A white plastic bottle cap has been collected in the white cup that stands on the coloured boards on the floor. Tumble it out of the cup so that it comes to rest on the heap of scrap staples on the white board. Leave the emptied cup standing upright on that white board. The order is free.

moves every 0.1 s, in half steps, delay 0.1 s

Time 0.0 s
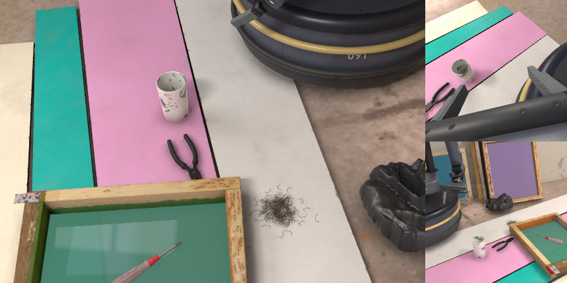C549 R500708531433567532528483595110e539584514

hold
R500502500
R498506501502498496500
R497512499503496491500
R496520498504494485500
R496528498505492479500
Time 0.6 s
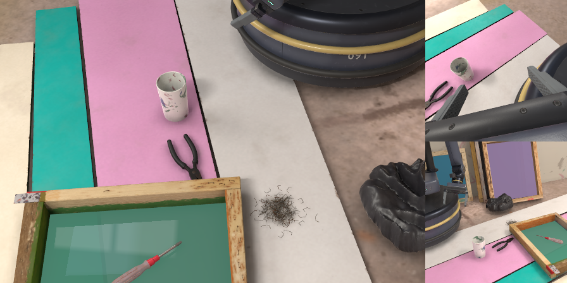C549 R500709531434568532527481595110e538585514

R495534496507490474500
R494540494509486470500
R493544493507480467500
R493546490502476463500
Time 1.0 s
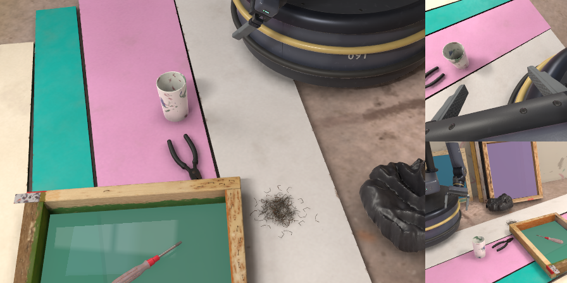C549 R499717530445578531514472595110e531587515

R490548485500474461500
R488548482498470461500
R483546478492466462500
R480542475487462466500
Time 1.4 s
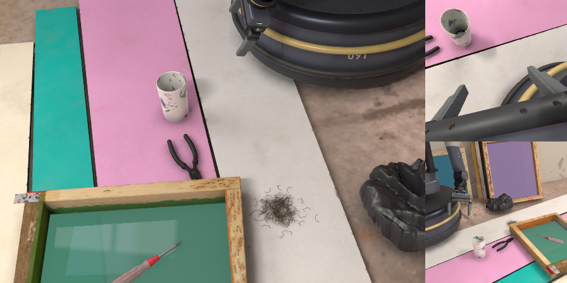C549 R497727527464590523486470594110e519590518

R474538469482458469500
R469532468478456474500
R462526468474456479500
R457518469471454486500
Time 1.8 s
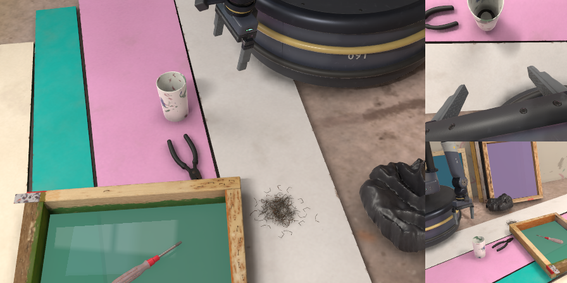C549 R491736521482598503453489587110e504593524

R451510470469456494500
R446504474467458501500
R441500477467460508500
R440494483468462514500
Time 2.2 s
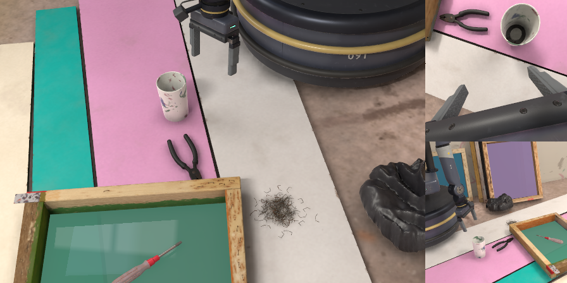C549 R481738515492597476426510567110e491597534

R441490487471466517500
R444488492473470518500
R447486497477474520500
R451484499478478522500
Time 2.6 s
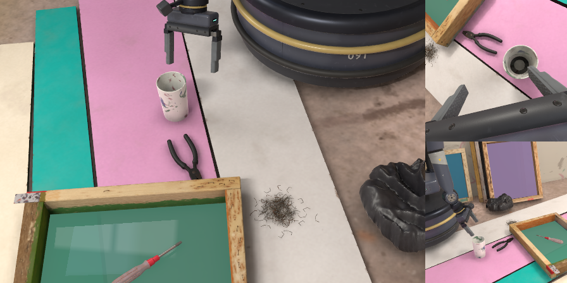C549 R469736512490588454410513543110e481601544

R458486502482482519500
R466488503487488516500
R475492505490492514500
R482494502494494509500
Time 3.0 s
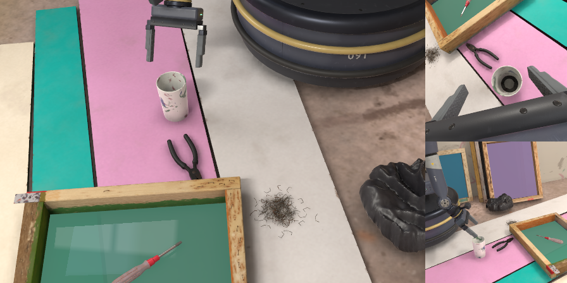C549 R460733512486580442404505529110e476603552

R491496501498496504500
hold
hold
hold
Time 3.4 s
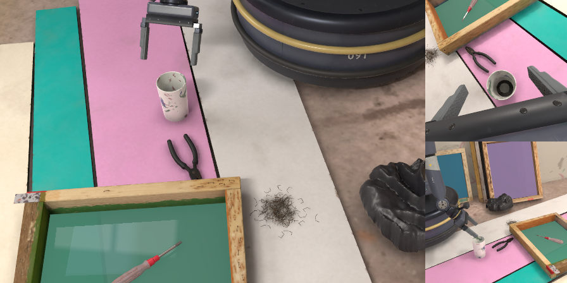C549 R457732512484577438403500525110e475603554

hold
hold
hold
hold
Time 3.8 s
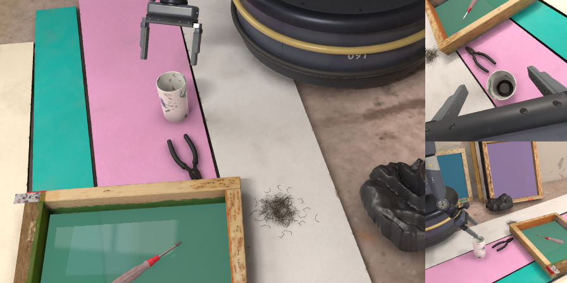C549 R457732512484577438403500525110e475603554

hold
hold
hold
hold
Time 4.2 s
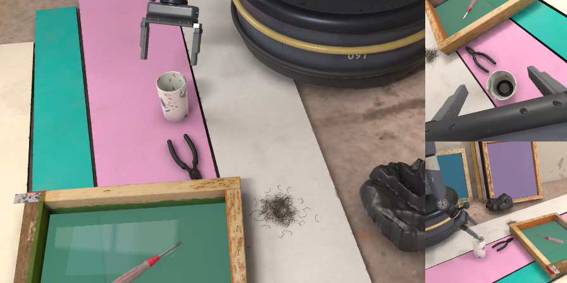C549 R457732512484577438403500525110e475603554

hold
hold
hold
hold
hold
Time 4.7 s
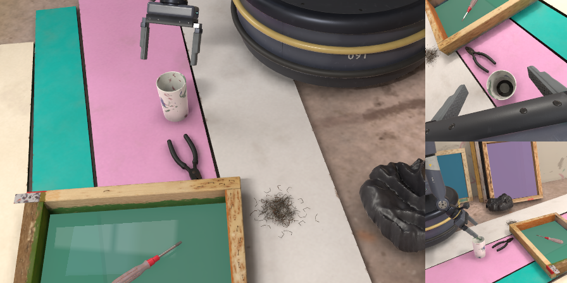C549 R457732512484577438403500525110e475603554

hold
hold
hold
hold
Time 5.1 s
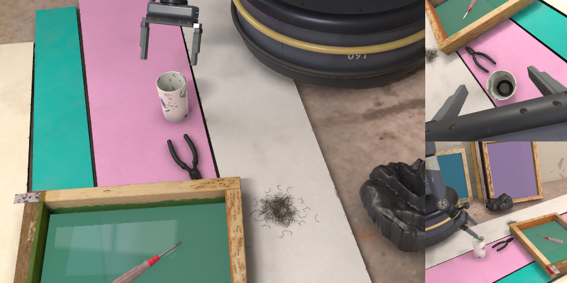C549 R457732512484577438403500525110e475603554

hold
hold
hold
hold
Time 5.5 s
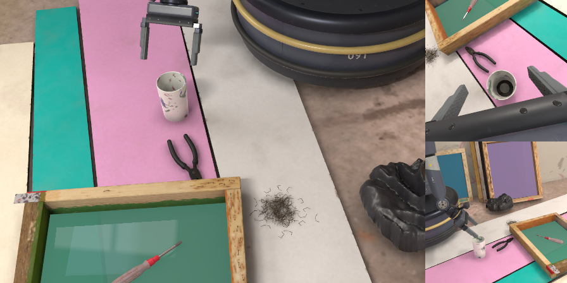C549 R457732512484577438403500525110e475603554

hold
hold
hold
hold
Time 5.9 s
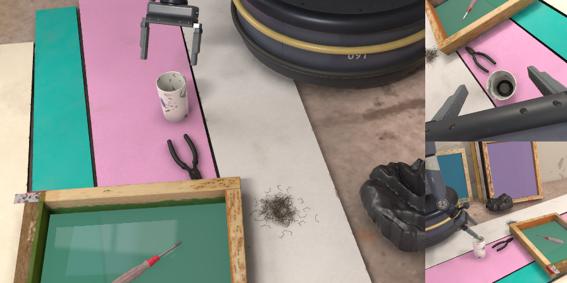C549 R457732512484577438403500525110e475603554

hold
hold
hold
hold
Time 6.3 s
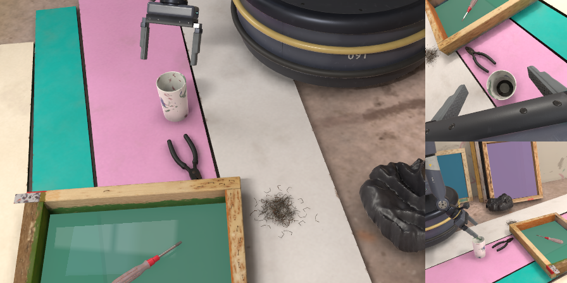C549 R457732512484577438403500525110e475603554

R498532494
R497564488500500500493
R497586488
R496590491
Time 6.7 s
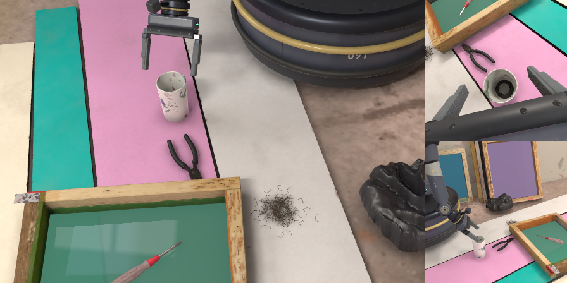C549 R457739511484577438403500525109e473610552

R499590496500500500493
R499578498
R500560500499500503495
R500542500
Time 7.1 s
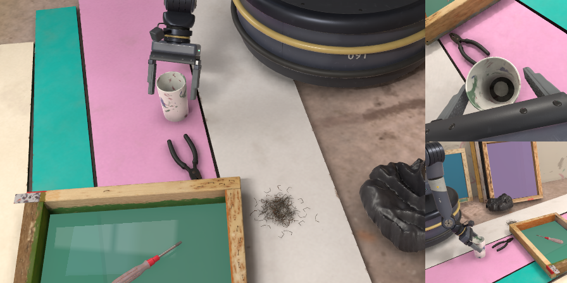C549 R456759510484577438403500525092e471628550

R500524500
hold
hold
R500498500502500499493
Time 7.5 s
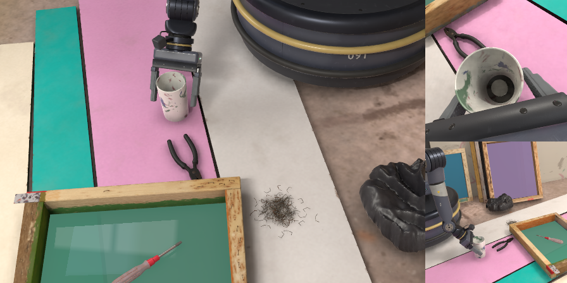C549 R456764510483576438403499525091e471635550

hold
R500500500500500500493
hold
R500500500500500500493
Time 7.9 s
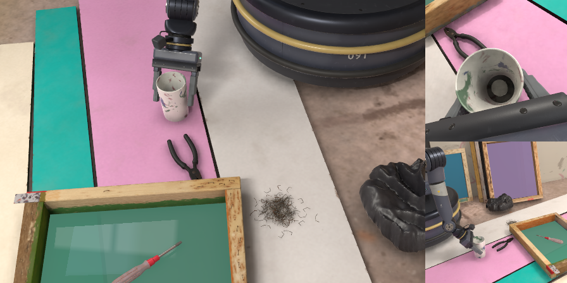C549 R456764510484577438403500525077e471634550

hold
R500500500500500500493
hold
R500502500499500498493
